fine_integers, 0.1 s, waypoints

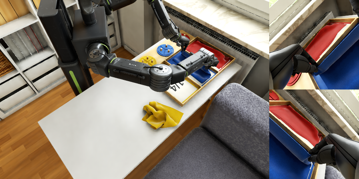R 671 -176 70, 6 3 -100, 83 55 7, 0, tips 12 34 106, 21 40 105, 4 40 107, -8 36 47, -18 35 43. L 580 -11 70, 9 -5 -100, -94 -33 -7, 0, tips 7 -37 105, 14 -42 105, 6 -38 52, -8 -36 47, -18 -35 43. Base. Camera 182 -872 926, 4 58 -81, 99 -14 -5
67124,-17624,7025,14745,27275,916,0,1206,3381,10553,2128,3984,10484,449,4000,10660,-842,3575,4702,-1816,3480,4299,57976,-1093,6996,-25498,18102,-1527,0,697,-3656,10478,1412,-4197,10517,554,-3824,5250,-819,-3591,4670,-1819,-3479,4292,0,0,0

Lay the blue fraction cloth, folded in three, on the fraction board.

65600,-18498,6972,14518,26896,2041,52,1480,5281,9817,1768,3298,10187,407,3094,10127,-884,3516,4748,-1784,3481,4303,56392,-1928,6878,-25085,17849,-1965,14,1386,-5083,9961,1627,-2828,9911,558,-3744,5299,-905,-3571,4683,-1749,-3348,4419,12,8,11
